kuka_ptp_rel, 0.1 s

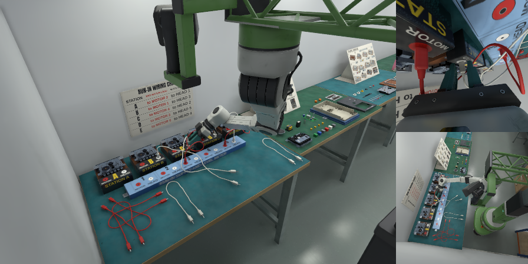R joints 64 45 -88 57 -77 58 88, 864 -56 83, 30 68 -66, -92 40 0, 26. Torso joints 536. Base. Camera -74 448 812, 73 -43 -53, -54 -84 -5

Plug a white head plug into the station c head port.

PTP_REL {A1 1.81, A2 0.82, A3 -0.42, A4 2.03, A5 -0.26, A6 0.97, A7 1.14}
GRIP(27.7)
